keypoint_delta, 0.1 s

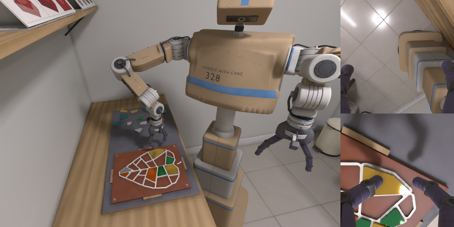R -86 691 752, 0 100 0, 80 0 60, 43, tips 0 -29 146, 0 31 147. L 357 469 424, 0 100 0, -87 0 49, 126, tips 0 75 146, 0 -74 147. Base. Camera 753, -2 55 84, 100 3 0

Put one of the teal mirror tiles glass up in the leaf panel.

R487499553516500494483500506t500504500i500495500 L500500501499500499499499499
